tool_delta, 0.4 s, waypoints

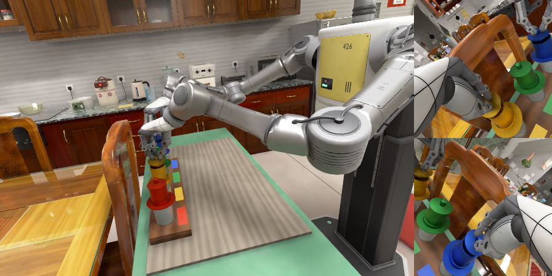R -242 293 861, -17 98 -13, -77 -21 -60, 4, tips 17 38 134, 26 59 135, 6 57 135, -11 46 60. L -193 291 637, -20 98 6, 93 21 -30, 3, tips 17 -39 134, 25 -57 135, 7 -60 135, -11 -47 60. Base. Camera 485, -4 37 93, 99 11 0

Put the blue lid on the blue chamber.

R500494509501500500496t498508498i500497499m500494497r500500500 L500505510498500500497t498488497i498508497m500503498r500501500 B500500500
